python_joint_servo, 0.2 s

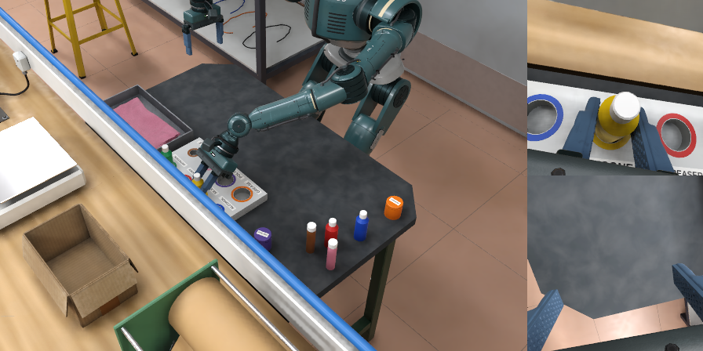R joints 115 60 -105 117 -77 84 -35, 411 -235 165, 8 9 -99, 100 0 8, 110. L joints 89 20 -109 54 -113 37 50, 747 170 55, 70 -5 -71, -6 -100 0, 31. Torso joints 321. Base. Camera 1327 1141 1212, -45 -54 -71, -76 65 -1
right.servo_j([2.002, 1.052, -1.829, 2.042, -1.345, 1.464, -0.613])
right.gripper.move(0.110)
left.servo_j([1.552, 0.355, -1.907, 0.950, -1.972, 0.654, 0.866])
left.gripper.move(0.031)
torso.move(0.321)
base.move(0.000, 0.000, 0.000)

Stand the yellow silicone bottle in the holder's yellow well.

left.servo_j([1.551, 0.355, -1.908, 0.950, -1.973, 0.653, 0.867])
left.gripper.move(0.051)
